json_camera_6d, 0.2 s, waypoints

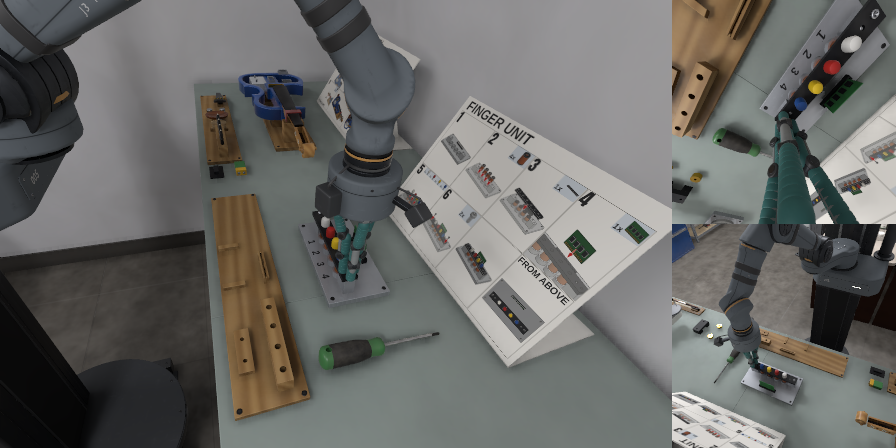R 23 75 597, -9 78 62, -13 -63 77, 7. Base. Camera 493, 8 -78 -62
{"arm": {"position": [0.023, 0.075, 0.597], "rotation": [-0.988, 0.014, -0.154, -0.128, -0.628, 0.768], "gripper": 0.007}, "base": [0.000, 0.000, 0.000]}

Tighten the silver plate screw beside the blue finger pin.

{"arm": {"position": [0.023, 0.076, 0.597], "rotation": [-0.987, 0.019, -0.160, -0.136, -0.631, 0.764], "gripper": 0.019}, "base": [0.000, 0.001, 0.000]}
